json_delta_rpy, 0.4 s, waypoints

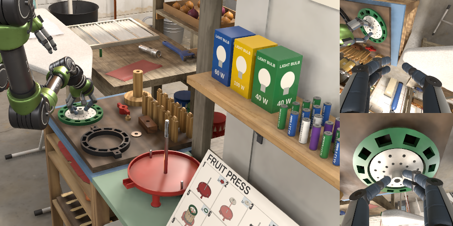R 399 235 850, 4 37 -93, -99 11 0, 24, tips 0 -20 144, 12 21 145, -12 21 146. L 349 450 1034, 46 -26 -85, -4 95 -31, 24, tips 0 21 146, 12 -20 147, -12 -20 147. Base. Camera -115 -1528 1773, 41 79 -46, 90 -44 3

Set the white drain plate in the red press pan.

{"right": {"position": {"x": 0.1, "y": -0.8, "z": -0.7}, "rotation": {"roll": 0.1, "pitch": -0.1, "yaw": 0.0}, "grip": 0.00, "thumb": {"thumb_x": 0.0, "thumb_y": 27.8, "thumb_z": -13.0}, "index": {"index_x": 0.0, "index_y": -25.3, "index_z": -9.1}, "middle": {"middle_x": 0.0, "middle_y": -24.4, "middle_z": -9.2}}, "left": {"position": {"x": -0.1, "y": -0.3, "z": 0.2}, "thumb": {"thumb_x": 0.0, "thumb_y": -0.5, "thumb_z": 0.1}, "index": {"index_x": 0.0, "index_y": -0.3, "index_z": 0.1}, "middle": {"middle_x": 0.0, "middle_y": -0.3, "middle_z": 0.1}}, "base": {"forward": -0.1, "left": 0.0, "turn_left": 0.0}}
